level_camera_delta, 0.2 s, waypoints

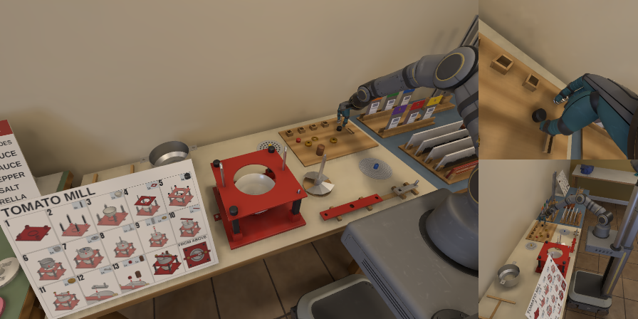R 412 573 835, 0 100 0, -5 0 100, 26, tips 13 12 105, 13 66 105, 6 36 62. Base. Camera 1409, -4 68 73, 100 6 0

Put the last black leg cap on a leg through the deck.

R500513499500500500493t500505500i500495500m500501499 B500500500
